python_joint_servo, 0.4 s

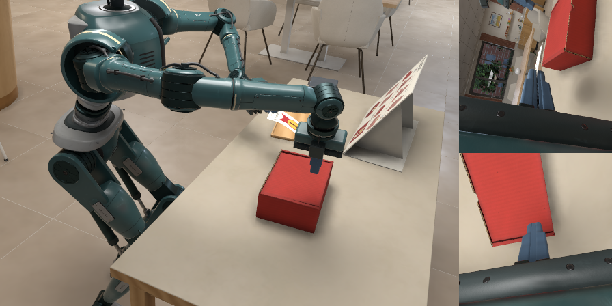R joints 103 36 -110 51 -60 81 113, 615 -296 169, 6 26 -97, 98 -21 0, 0. L joints 83 48 -112 116 126 25 -133, 498 25 153, 61 -79 -11, -14 3 -99, 0. Torso joints 335. Base. Camera 485 -1216 746, -8 85 -52, 99 13 7
right.servo_j([1.791, 0.632, -1.918, 0.894, -1.055, 1.406, 1.975])
right.gripper.move(0.000)
left.servo_j([1.449, 0.831, -1.963, 2.018, 2.200, 0.439, -2.321])
left.gripper.move(0.000)
torso.move(0.335)
base.move(0.000, 0.000, 0.000)

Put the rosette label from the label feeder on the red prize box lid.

right.servo_j([1.791, 0.632, -1.918, 0.893, -1.054, 1.407, 1.974])
left.servo_j([1.501, 0.488, -1.986, 1.829, 2.432, 0.514, -2.392])
